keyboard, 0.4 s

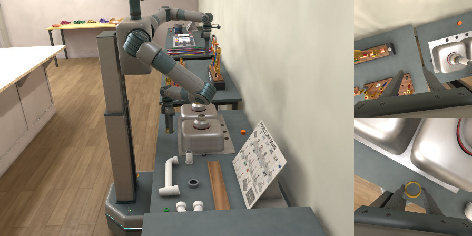R -88 906 1801, 0 100 0, 35 0 -94, 56. L 204 558 2350, 0 100 0, -10 0 -99, 67. Base. Camera 984, -2 42 91, 100 4 0

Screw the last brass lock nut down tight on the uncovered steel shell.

R> d40 r79 w15 q8 x10
